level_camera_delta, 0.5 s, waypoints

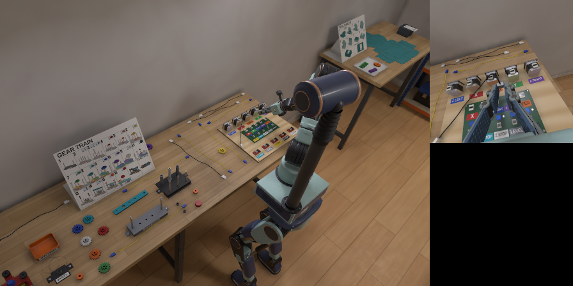R 411 1266 1561, -48 71 52, 74 1 68, 16. Base. Camera 1384, 7 71 70, 100 -9 0

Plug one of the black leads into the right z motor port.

R502510506500500500485 B500500500
